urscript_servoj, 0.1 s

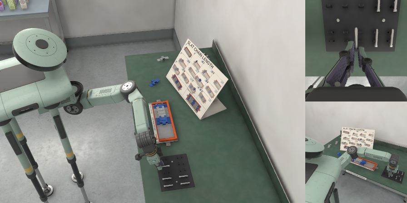R joints 29 112 89 78 85 96 91, 482 -563 939, 26 -9 -96, -31 -95 0, 8. Torso joints 574. Base. Camera 70 -1339 2349, 30 61 -73, 90 -44 -1
servoj([0.5082, 1.9494, 1.5453, 1.3641, 1.4858, 1.6687, 1.5894])
rq_move(239)
set_torso([0.574])
set_base([0.000, 0.000, 0.0000])

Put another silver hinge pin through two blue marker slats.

servoj([0.3636, 1.9622, 1.5010, 1.5243, 1.4600, 1.6598, 1.5634])
rq_move(255)
